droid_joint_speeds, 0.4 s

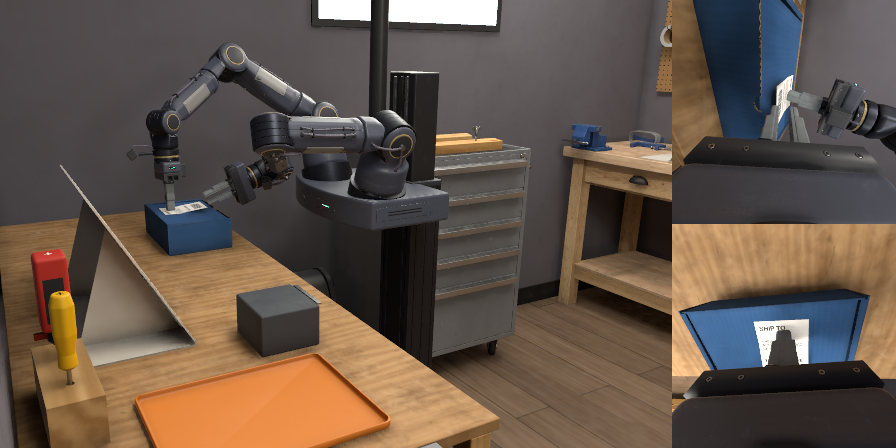R joints -6 57 11 71 -28 58 29, 581 -78 92, 0 10 -99, -2 -99 -10, 0. L joints -3 87 46 115 22 -105 32, 475 -68 108, 94 -2 -33, 33 -1 94, 14. Torso joints 584. Base. Camera 1006 1571 494, -48 -84 -26, -87 49 1

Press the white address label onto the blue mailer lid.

[-0.03, -0.18, 0.00, 0.23, 0.01, -0.04, 0.07, 0.99, 0.45, -0.33, 0.27, 0.50, 0.32, 0.12, -0.13, 0.87, 0.000, 0.000, 0.000, 0.000]
